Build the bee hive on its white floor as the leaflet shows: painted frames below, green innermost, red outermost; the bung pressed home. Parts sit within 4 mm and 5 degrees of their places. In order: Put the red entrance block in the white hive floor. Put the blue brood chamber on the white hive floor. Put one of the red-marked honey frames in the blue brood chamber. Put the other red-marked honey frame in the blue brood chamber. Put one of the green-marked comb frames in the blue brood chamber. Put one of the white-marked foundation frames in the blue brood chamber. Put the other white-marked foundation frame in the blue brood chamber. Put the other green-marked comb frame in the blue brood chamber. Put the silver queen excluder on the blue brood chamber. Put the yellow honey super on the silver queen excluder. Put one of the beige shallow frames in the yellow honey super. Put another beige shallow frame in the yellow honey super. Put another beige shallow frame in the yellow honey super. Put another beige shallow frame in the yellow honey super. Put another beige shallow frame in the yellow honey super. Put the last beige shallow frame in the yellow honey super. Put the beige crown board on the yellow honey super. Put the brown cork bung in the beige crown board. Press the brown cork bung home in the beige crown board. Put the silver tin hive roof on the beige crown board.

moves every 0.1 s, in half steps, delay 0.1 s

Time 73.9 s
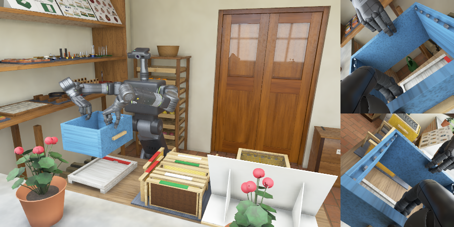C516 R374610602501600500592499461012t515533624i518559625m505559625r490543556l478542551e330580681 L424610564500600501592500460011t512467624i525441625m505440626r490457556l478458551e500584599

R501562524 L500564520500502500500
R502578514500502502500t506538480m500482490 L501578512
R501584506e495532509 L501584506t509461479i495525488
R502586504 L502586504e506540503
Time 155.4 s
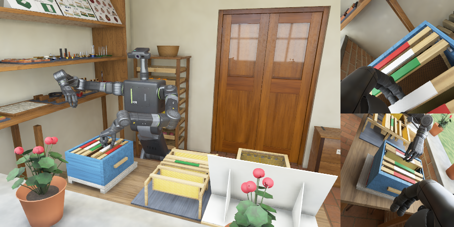C516 R333604657500600500574500432028t515525624i523567626m507568625r490540566l479539559e319583742 L411645579493600501593506464016t515469624i524439626m506438625r490457556l478458551e503610603

hold
Lt502486496i499508498m500507498
L502500502t499500500i500501500m500501500
Lt500501500i500499500m500499500
L502496502t500501500i500498500m500498500
L504492500t500501499m500498499
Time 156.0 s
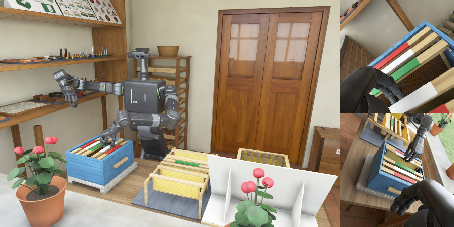C516 R333604657500600500574500432028t515525624i523567626m507568625r490540566l479539559e319583742 L411646579493600501593507464020t514472625i524437626m506436626r490457556l478458551e503611603

L504488500t500502500i500497500m500497500
L504484500t500503500i500495500m500497500r500501502l500501501
L502476502i499496499r500502506l501502505
L502464502r500502504l500502504
